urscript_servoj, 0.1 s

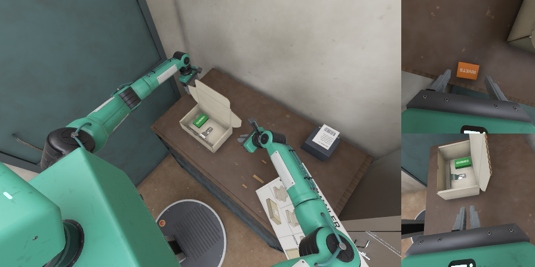R joints 69 15 -96 74 106 -45 -55, 593 109 153, -11 63 -77, 98 17 0, 10. L joints 40 44 -28 47 61 -81 -87, 641 580 79, 5 -17 -98, -95 -30 0, 83. Torso joints 867. Base. Camera 291 -153 1004, 18 43 -88, 78 -61 -14
servoj([1.2017, 0.2535, -1.6776, 1.2916, 1.8493, -0.7865, -0.9544]) # right
rq_move(231) # right
servoj([0.7004, 0.7612, -0.4931, 0.8249, 1.0733, -1.4161, -1.5115]) # left
rq_move(63) # left
set_torso([0.867])
set_base([0.000, 0.000, 0.0000])

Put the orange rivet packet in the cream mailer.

servoj([1.2019, 0.2540, -1.6778, 1.2925, 1.8490, -0.7861, -0.9539]) # right
servoj([0.7096, 0.7119, -0.5025, 0.7235, 1.0542, -1.3496, -1.5605]) # left
rq_move(65) # left
set_base([0.000, 0.000, 0.0004])
